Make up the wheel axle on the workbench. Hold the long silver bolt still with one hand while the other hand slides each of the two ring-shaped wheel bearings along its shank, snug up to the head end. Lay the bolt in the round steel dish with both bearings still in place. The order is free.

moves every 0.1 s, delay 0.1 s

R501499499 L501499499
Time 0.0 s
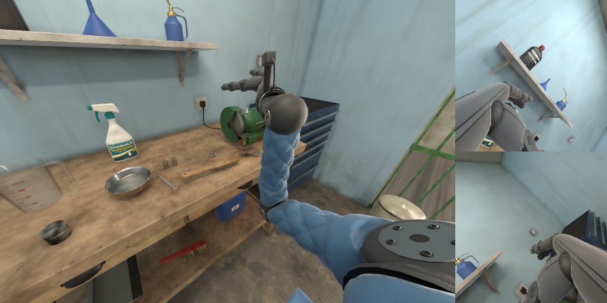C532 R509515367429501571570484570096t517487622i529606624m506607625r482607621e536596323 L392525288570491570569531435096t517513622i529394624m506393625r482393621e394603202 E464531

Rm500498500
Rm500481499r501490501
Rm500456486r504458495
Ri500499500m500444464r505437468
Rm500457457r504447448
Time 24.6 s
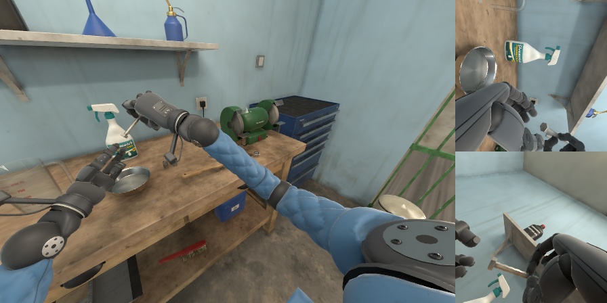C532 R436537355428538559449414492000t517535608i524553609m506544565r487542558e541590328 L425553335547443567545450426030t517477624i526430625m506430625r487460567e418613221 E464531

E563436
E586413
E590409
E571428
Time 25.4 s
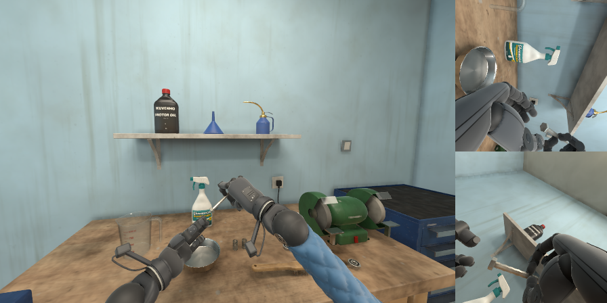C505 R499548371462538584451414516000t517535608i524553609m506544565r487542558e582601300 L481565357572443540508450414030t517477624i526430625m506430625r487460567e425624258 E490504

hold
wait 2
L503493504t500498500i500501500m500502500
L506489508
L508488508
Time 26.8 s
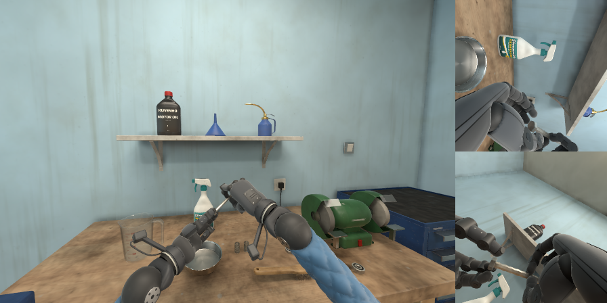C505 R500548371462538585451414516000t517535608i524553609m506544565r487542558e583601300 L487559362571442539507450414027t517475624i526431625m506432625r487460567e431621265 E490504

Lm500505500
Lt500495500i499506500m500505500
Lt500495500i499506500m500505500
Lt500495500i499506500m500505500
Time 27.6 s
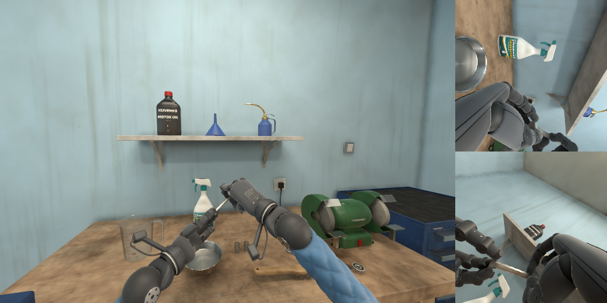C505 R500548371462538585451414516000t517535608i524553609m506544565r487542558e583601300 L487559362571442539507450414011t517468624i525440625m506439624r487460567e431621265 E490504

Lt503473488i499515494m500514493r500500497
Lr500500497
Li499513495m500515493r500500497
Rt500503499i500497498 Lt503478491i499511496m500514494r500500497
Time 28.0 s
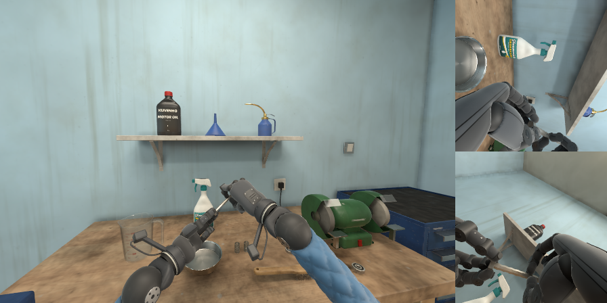C505 R500549371462538585451414516000t517534608i524553609m506544565r487542558e583601300 L487559362571442539507450414007t517464623i524443624m506439624r487460563e431620265 E490504

Rt500501499i500499499 Lt502484494i499507497m500511495r500500497
Rt500499500i500501500
Rt500498500i500502500 Lt502484495i499507498m500510496r500499497
Rt500498500i500502500 Lt502484495
Rt500497500i500503500 L500498498
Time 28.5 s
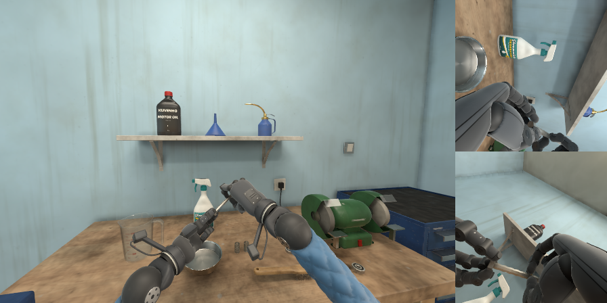C505 R500548371462538585451414516000t517533608i525554609m506544565r487542558e583601300 L487559362571442539507450414008t517465623i524442624m506439624r487459559e431621265 E490504

R499499499t500494500i500507500m500500502r500500501 Lr500499499
Rt500489501i501511500m500499505r500499505
Rt501491501m500499507r500498506 Lt502485495i500506498r500499499
Rt501497500m500500506r500499506 Lt502486495m500509496
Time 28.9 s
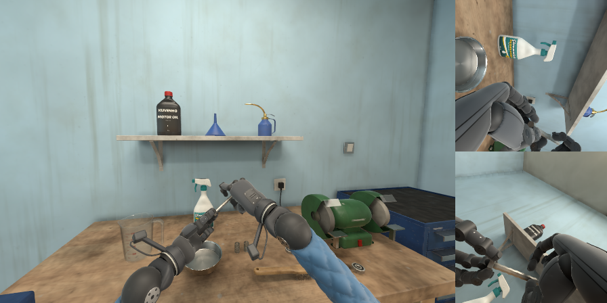C505 R500548371462538585451414516009t517527608i525561609m506544567r487542559e583601300 L487559362571442539507450414008t517465623i524442625m506439625r487458557e431621265 E490504

R500498497t500499499i500504500m500500504r500499504 Lr500499500
R504494492t500495500i501508500m500500503
R509490485t500495500m500500502r500500502
R513486479 Lt501485495
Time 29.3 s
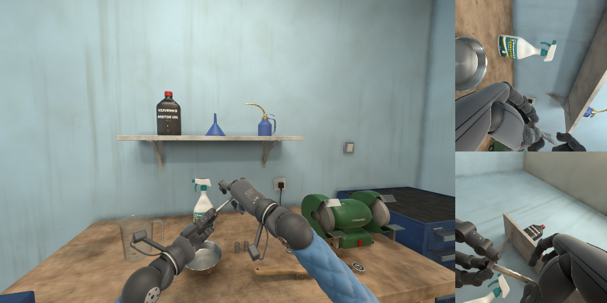C505 R501548370462538585451414516018t517522608i526569609m506543574r487540566e583601300 L487559362571442539507450414008t517466623i524442625m506439624r486457556e431621265 E490504

R515484476
R513486479
R509490485
R504494492
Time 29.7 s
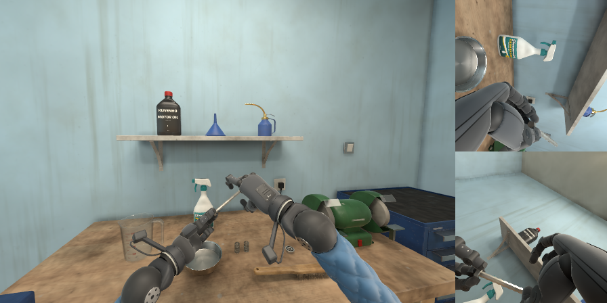C505 R507542361462537585451414516024t517518608i526574609m506544575r487540567e589599299 L487559362572442539507450414008t517466623i524442625m506439624r486457557e431621265 E490504

Lt502484494i499507497m500509496
Lt502483494m500510496
hold
Lt502482494i499508497
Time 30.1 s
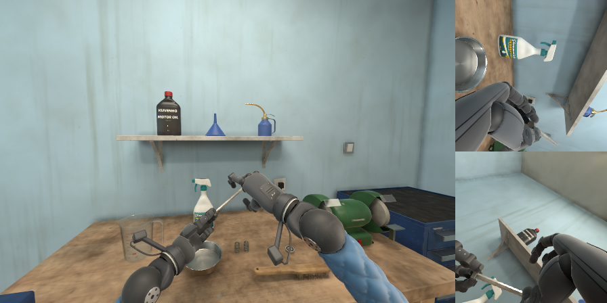C505 R508541359462538585451414516024t517518608i526574609m506544575r487540567e590599299 L487559362572442539507450414008t517465623i524443624m506439624r486457557e431621265 E490504

Lt502481493
Lm500511495
hold
hold
Rt500500501i500501502
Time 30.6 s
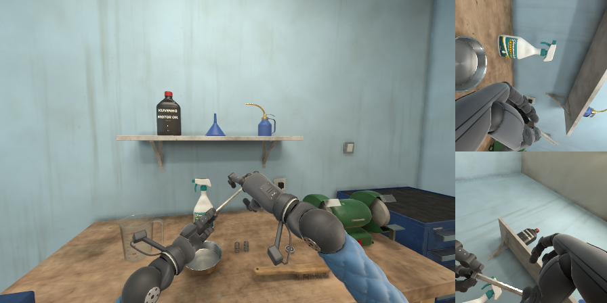C505 R508541359462538585451414516024t517518608i526574609m506544575r487540567e590599299 L487559362572442539507450414008t517465623i524443624m506439624r486457557e431621265 E490504

Rt500495507i501508509
Rt499485514i501519515
R499498498t500474513i502525512
Rt500475507i502519506
hold
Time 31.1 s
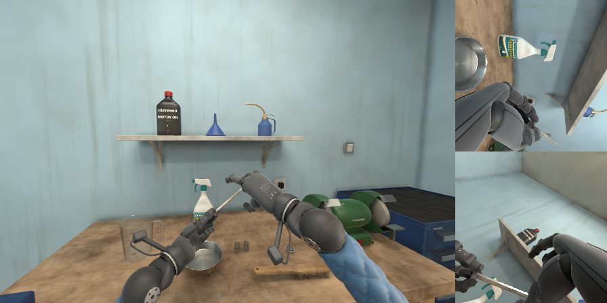C505 R508541359462538585451414516055t517499623i528597625m506544575r487540567e590599299 L487559362572442539507450414008t517465623i524443624m506439624r486457557e431621265 E490504

R499499499i500505499
Rt500497499
hold
E499502
E488517
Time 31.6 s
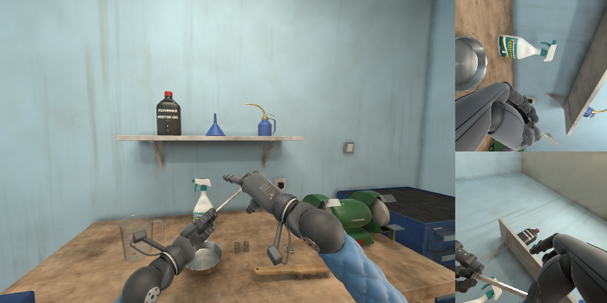C505 R508541359462538585451414516070t517487622i529605624m506544575r487540567e590599299 L487559362572442539507450414008t517465623i524443624m506439624r486457557e431621265 E490504

E472541
E459558
E461556
hold
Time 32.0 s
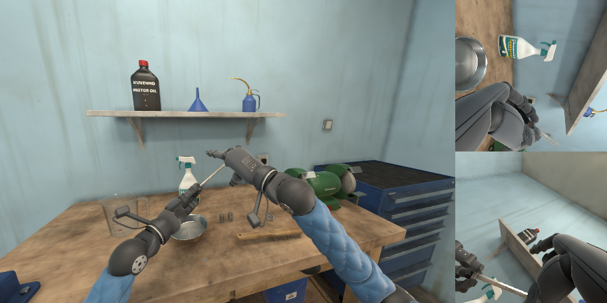C515 R492537358452538579449414510071t517487622i529605624m506544575r487540567e580595308 L471555359566442547517450415008t517465623i524443624m506439624r486457557e427616255 E484514

hold
hold
hold
hold
hold
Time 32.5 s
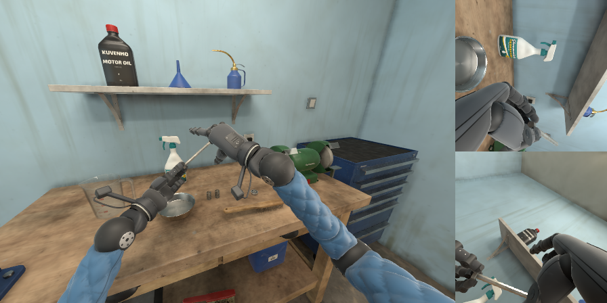C520 R484535357448538576449414507071t517487622i529605624m506544575r487540567e575592313 L463552357563442551522450416008t517465623i524443624m506439624r486457557e425614251 E480519

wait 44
R509503500496504501500t500505502i499496501
R519508503491508502500t500513502i499489501 L500498499501501500500
R528512506487512503500t500517502i498485501 L501497500506503498500
R535516508484516504500t500512501i499488500 L500495501510506495500
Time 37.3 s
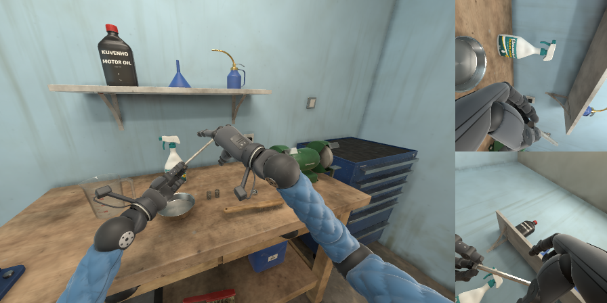C520 R490537359453544577452415519060t516493623i528597625m506544575r487540567e576594312 L463552357564441550521452415008t517465623i524443624m506439624r486457557e424614251 E480519

R538519511481518504500i499489500 L500495501512508494500
R539521513480518505500i499489500 L500494501514509493500t502480492m500512495
R537523517479517506500t500501498i500495500 L499494502514509493500t502478492i499509497e449451516
R534525522478516507500t500506499i500495500 L496494503514509493500t502476490i499510496m500514494e462448520
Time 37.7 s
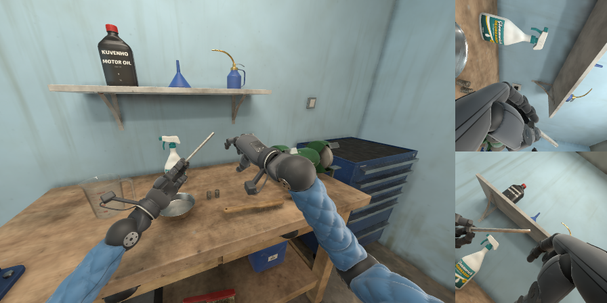C520 R507548364468562571468422553043t517504624i527582625m506544575r487540567e577598309 L464550358562427529506468406008t517465623i524443624m506439624r486457557e411606253 E480519

R531526526478515509500t500509499i500498500 L497493502515509493500i499511496e484457522
R528528529478514510500t500502500i500494500 L499493502515509493500
R525528531479513510500t501513499i499483497m500500498r500500498 L501492501515510493500i499510496
R523528533479512510500t500502500i500501500m500501500r500499500 L502492501514510493500
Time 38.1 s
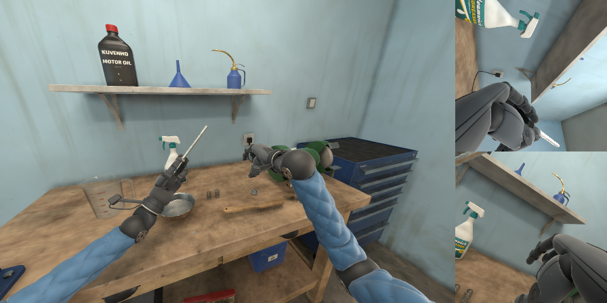C520 R521561376472580553492443582034t517510624i526578625m506544575r487540567e577599308 L462548359556417503490489401007t517465623i524443624m506439624r486457557e402589261 E480519

R521528534479512511500t500507500i500497500m500500499r500500499 L502493501512508494500t503478491m500513494
R520528535480512512500t500497500i501510501m500500501r500500501 L502494500510507495500
R519529535481511512500t500498500 L501496498506504497500
R518530534481510512500 L500497498
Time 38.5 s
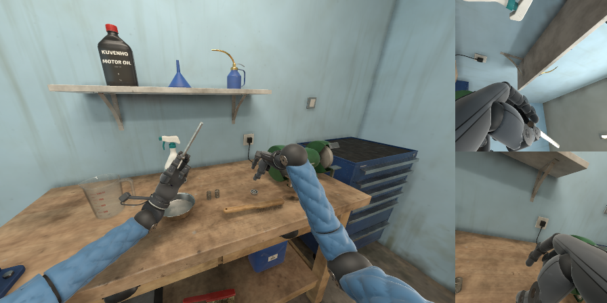C520 R530575392464588531516473595028t517515624i526576625m506544574r487540566e573598309 L463546359548414483478507403007t517465623i524443624m506439624r486457557e412583269 E480519

R517530532482510511500
R515532529483509510500 Lt502479492i499509497
R509534521489507506500
R504534513495504503500
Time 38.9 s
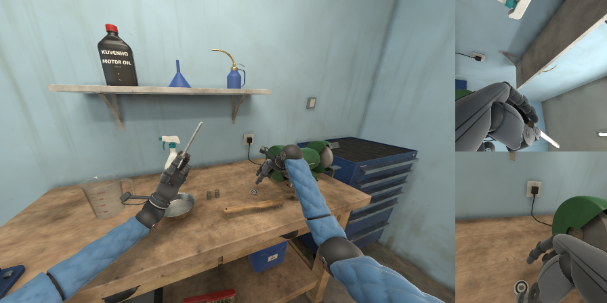C520 R537590405452587512531504595032t517513623i527580625m506544575r487540567e569593313 L463546359548414482478508403007t517465623i524443624m506439624r486457557e413583270 E480519

R500528506498502501500
R499520501
R499509499 Lt502480492m500512494
Li499509497m500512495
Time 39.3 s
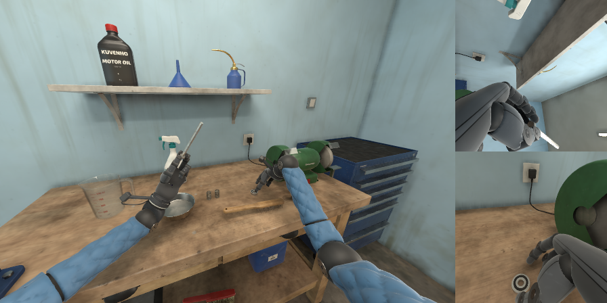C520 R537602408451587510533507594032t517513623i527580625m506544575r487540567e568596312 L463546359548414482478508403007t517465623i524443625m506439624r486457557e413583270 E480519

R499498498 Lt502481493
Lm500513494
hold
hold
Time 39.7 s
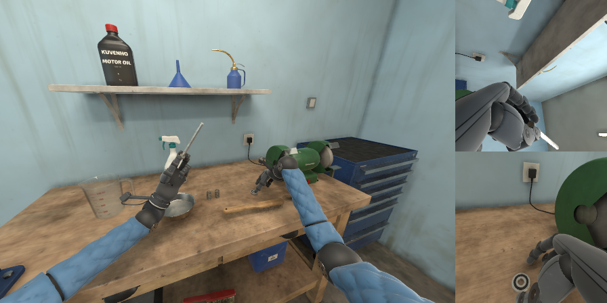C520 R537602408451587511533507594032t517513623i527580625m506544575r487540567e568596311 L463546359548414482478508403008t517465623i524443625m506439624r486457557e413583270 E480519

L500498497
hold
L499498497
R500498499
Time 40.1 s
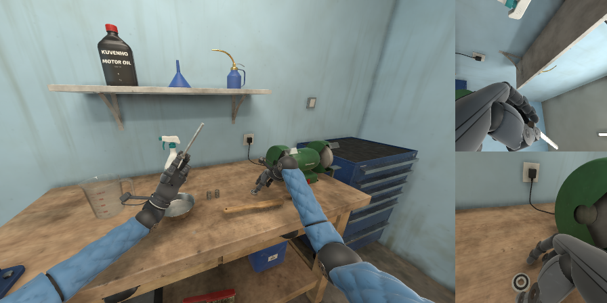C520 R537602408451587511533507594032t517513623i527580625m506544575r487540567e568596311 L463546358548414482478508403008t517465623i524443625m506439624r486457557e413583270 E480519

hold
hold
R496506502
R493514505
R494517503 L499498498
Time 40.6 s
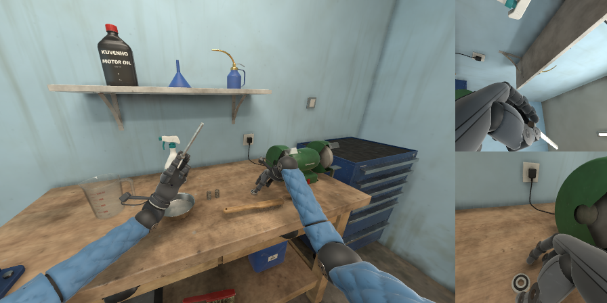C520 R536603408451587511533507594032t517513623i527580625m506544575r487540567e567596311 L463545358548414482478508403008t517465623i524443625m506439624r486457557e413583270 E480519

R498514500501500500500
R500507499
hold
R499499498
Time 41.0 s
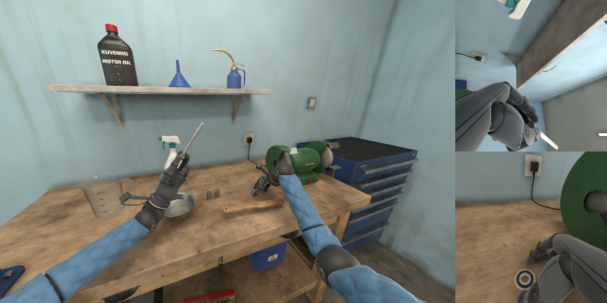C520 R535610410451587511533506594032t517513624i527580625m506544575r487540567e567598310 L463545358548414482478508403008t517465623i524443625m506439624r486457557e413583270 E480519

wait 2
Rt499500500
Rt499506500i499495500
hold
Rt500505500
Rt500504500i500495500
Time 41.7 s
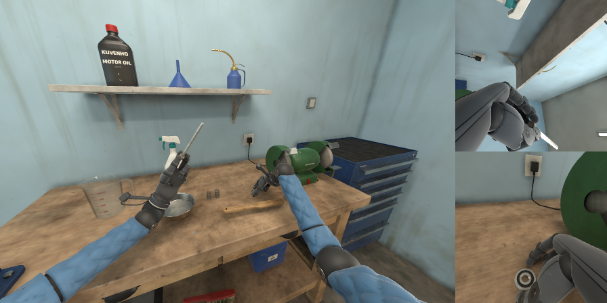C520 R535610410451586511533507594027t517516624i526576625m506544575r487540567e567598310 L463545358548414482478508403008t517465623i524443625m506439624r486457557e413583270 E480519

Rt500504500
Ri500496500
Rt500505500i500496500
Rt500505500i500496500
Rt500505500i500496500
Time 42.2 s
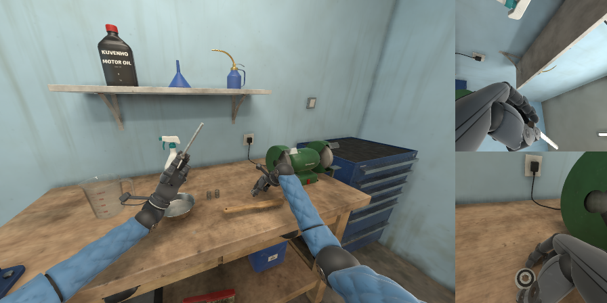C520 R535610410451586511533507594022t517518624i526570625m506544575r487540567e566598310 L463545358548414482478508403008t517465623i524443625m506439624r486457557e413583270 E480519

Rt499502500i500499500
Rt500506499i500496499m500500499r500500499
Rt500510498i499492498m500500497r500500497
Rt500512497i499490497
Rt500511498m500500497r500500497
Rt500512498i499490497m500500497r500500497
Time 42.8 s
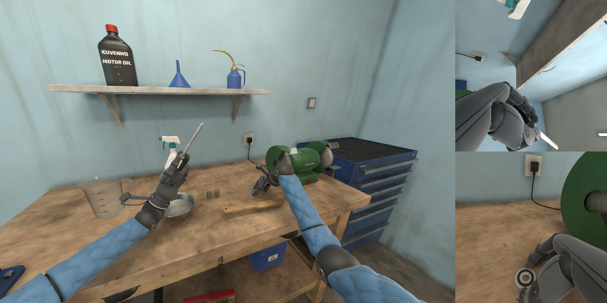C520 R535610410451586511533507594020t517520624i525568625m506544572r487540564e566598310 L463545358548414482478508403008t517465623i524443625m506439624r486457557e413583270 E480519

Ri499490498m500500497r500500497
Rm500500497r500500497
hold
Rm500500497r500500497
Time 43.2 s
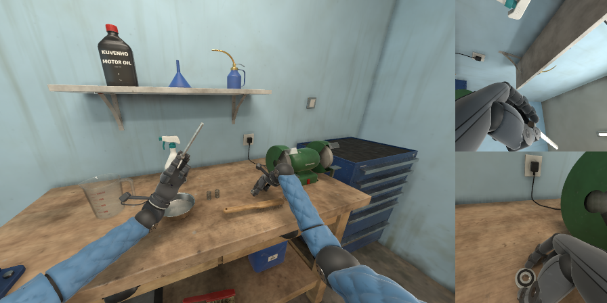C520 R535609410451586511533507594019t517520623i525568625m506544569r487540561e566598310 L463545358548414482478508403008t517465623i524443625m506439624r486457557e413583270 E480519

R500495499
R500487499
R500474498t502509499i499491498m500500497r500501499
R499461497t503505499i499494498m500501498
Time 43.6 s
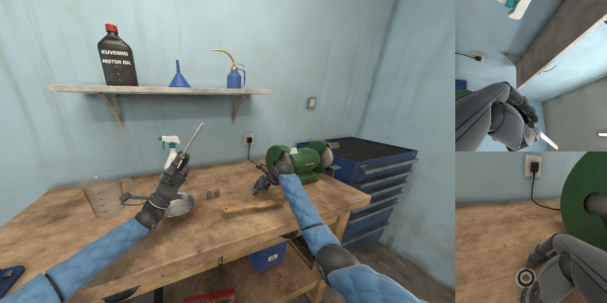C520 R535608410451587511533507594018t515521623i525568625m506544566r487540558e566597311 L463546358548414482478508403008t517465623i524443625m506439624r486457557e413583270 E480519

R495453492503497500500t503504500i499495499m500501500r500502500
R489451484506493500500m500500502r500501501
R485452477508490500500r500500502e503494504
R482453474509488499500t502506499m500500502
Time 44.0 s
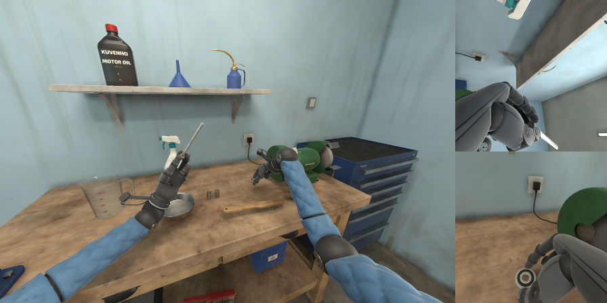C520 R532590406451586513528502596020t517520624i525568625m506545565r487542558e566592314 L463545358548414482478508403008t517465623i524443625m506439624r486457557e413583270 E480519

R481454472509488499500t501507499i499493498m500500501
R480454472509487500500t501509499i499492498m500500499r500500499
R480455472509487500500i499491498m500500498r500501498
R480455472510487500500t502510498i499490497
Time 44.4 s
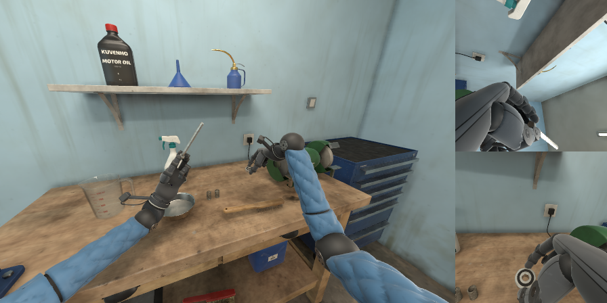C520 R524570395449585516511488599019t517520624i525568625m506544567r487542559e567590315 L463545358548414482478508403008t517465623i524443625m506439624r486457557e413583270 E480519

R480455471510487500500t503511498i499489497m500501498r500501498
R481455471509487500500
R481455472509487500500t502510499i499491498
R480455472510487499500t502509499i499493498
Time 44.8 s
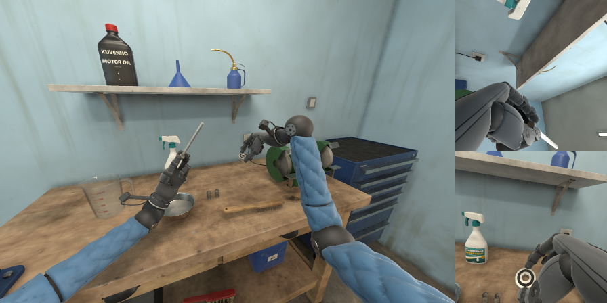C520 R516550383446582518492473596019t517520624i525567625m506545564r486543557e564585318 L463545358548414482478508403008t517465623i524443625m506439624r486457557e413583270 E480519

R480455472510487499500t502505499i500496499r500500501
R481455472509488500500m500499502r500499502
R481455472509488500500m500499503
R481455472510487500500r500499502
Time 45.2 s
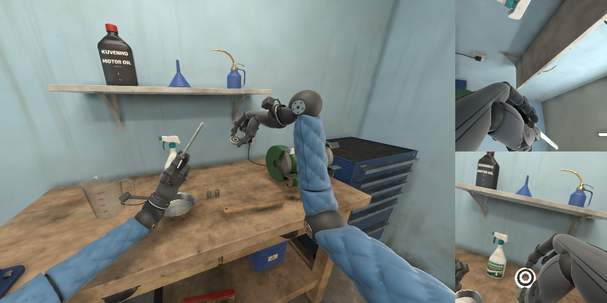C520 R507531371444580520473460588020t517520624i525568625m506545564r486542557e560575321 L463545358548414482478508403008t517465623i524443625m506439624r486457557e413583270 E480519

R480459472509488500500
R479466473507490500500
R479477476505493500500
R481490480
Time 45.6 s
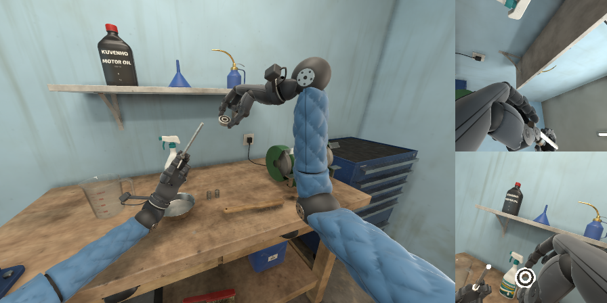C520 R498514359441578520459449576020t518520623i525568625m506544567r487542559e554563324 L463545358548414482478508403008t517465623i524443625m506439624r486457557e413583270 E480519

R486497486
R494499493
hold
hold
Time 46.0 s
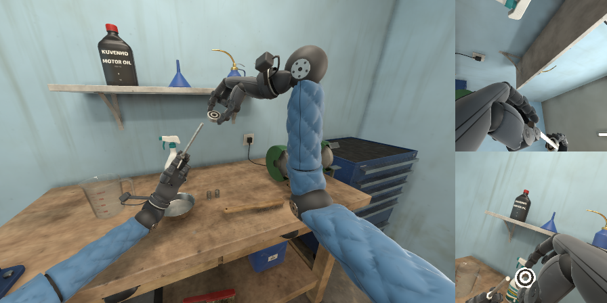C520 R493511354440577520457448573020t518520623i525568625m506544567r487542559e550562323 L463545358548414482478508403008t517465623i524443625m506439624r486457557e413583270 E480519

Lt502482493i500509496m500512495
R497497496502501499500
R492495490505504496500
R488494485506505494500 Lt503480492m500513494
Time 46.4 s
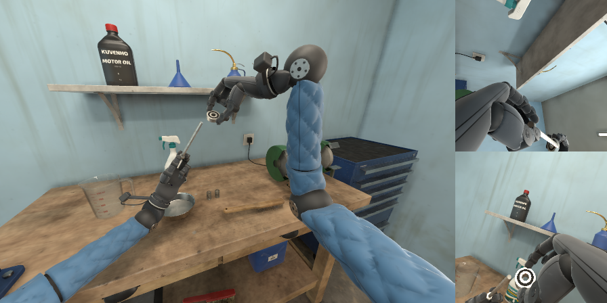C520 R492511353441578522457447573020t518520623i525568625m506544567r487542559e550561323 L463545358548414482478508403008t517465623i524443624m506439624r486457557e413583270 E480519

R488494485505505494500 Lt503477491i499510496
R491496489504504495500t500505500i499494499m500500501r500500501 Lm500514494
R494499494e501497500 Lt503477491
R496503498e506501501
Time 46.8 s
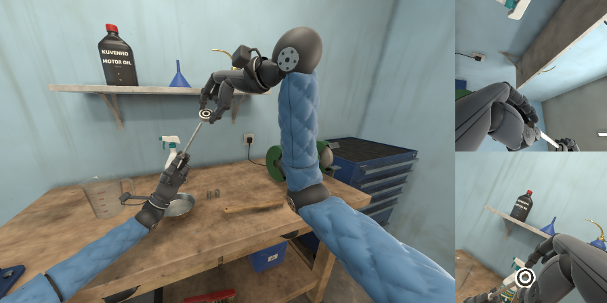C520 R487510348450580532458445572020t517520624i525568625m506544567r487542560e548557324 L463545358548414482478508403007t517465623i524443624m506439624r486457557e413583270 E480519

R497504500t501506499i499495499e508503501
R496504501e505504500
R496503500e502505500
R497504499
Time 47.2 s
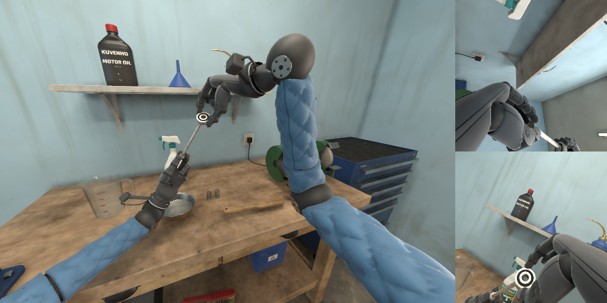C520 R486512349449580531458445572020t517520624i525568625m506544568r487542560e550558324 L463545358548414482478508403007t517465623i524443624m506439624r486457557e413583270 E480519

R498503500
R499500500
R500499501
R502499501
